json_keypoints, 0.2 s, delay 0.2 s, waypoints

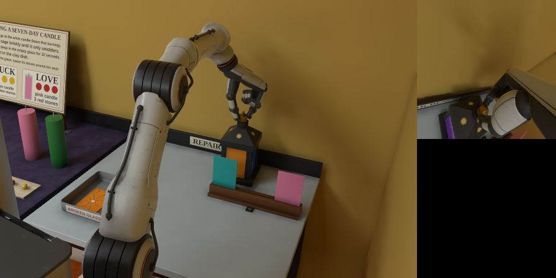R 789 102 1096, 0 1 -100, 79 -62 -1, 11, tips 21 44 176, 22 89 178, 10 64 89, -14 61 79, -31 60 72. Base. Camera -410 -451 1667, 77 44 -45, 51 -86 4
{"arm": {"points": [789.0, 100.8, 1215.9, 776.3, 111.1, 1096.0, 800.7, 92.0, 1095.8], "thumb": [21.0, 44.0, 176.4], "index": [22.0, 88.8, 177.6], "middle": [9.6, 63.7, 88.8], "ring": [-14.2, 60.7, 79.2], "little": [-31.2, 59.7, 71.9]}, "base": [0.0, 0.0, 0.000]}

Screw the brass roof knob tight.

{"arm": {"points": [789.4, 101.1, 1215.4, 773.6, 110.4, 1095.5, 804.1, 93.4, 1095.3], "thumb": [20.2, 42.0, 176.6], "index": [22.1, 90.3, 177.6], "middle": [9.6, 63.7, 90.0], "ring": [-14.8, 60.5, 79.4], "little": [-30.3, 58.9, 72.8]}, "base": [-0.1, -0.5, 0.000]}
